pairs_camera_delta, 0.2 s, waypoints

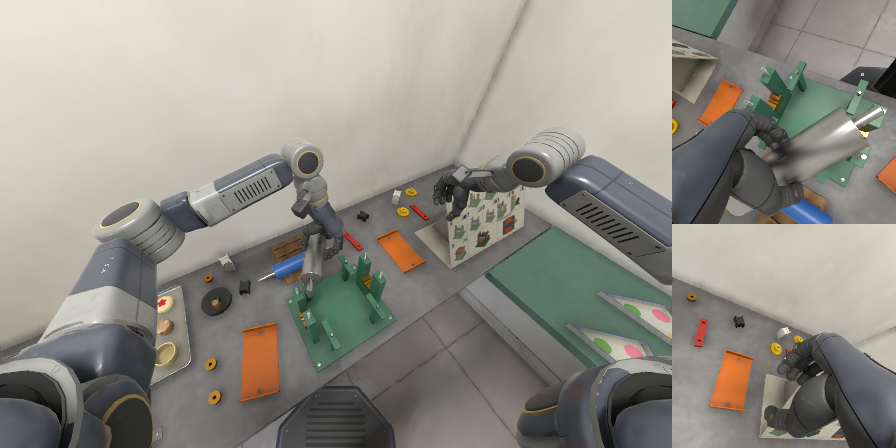R 270 -40 555, 0 67 74, -17 -73 66, 41, tips 15 19 124, 21 74 125, 4 75 125, -12 75 122, -27 77 109. L -50 65 569, -42 69 59, -91 -34 -25, 42, tips 15 -18 124, 24 -75 126, 7 -75 126, -10 -43 56, -22 -42 51. Base. Head 0 48. Camera 1529, 0 -67 -75

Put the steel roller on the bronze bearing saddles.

R: position x=+0 y=+0 z=+0 rotation rx=+0.0 ry=-0.1 rz=-0.1 grip=+1 thumb thumb_x=+1 thumb_y=-1 thumb_z=+0 index index_x=+0 index_y=+1 index_z=+0 middle middle_x=+0 middle_y=+1 middle_z=+0 ring ring_x=+0 ring_y=+0 ring_z=+0 little little_x=+0 little_y=+0 little_z=+0 | L: position x=+17 y=+8 z=-16 rotation rx=-2.1 ry=+14.8 rz=+7.6 grip=-15 thumb thumb_x=+5 thumb_y=-48 thumb_z=-20 index index_x=-3 index_y=+26 index_z=-8 middle middle_x=-2 middle_y=+27 middle_z=-12 ring ring_x=+0 ring_y=+0 ring_z=-1 little little_x=+1 little_y=+1 little_z=+1 | base forward=+0 left=+0 turn_left=+0.0
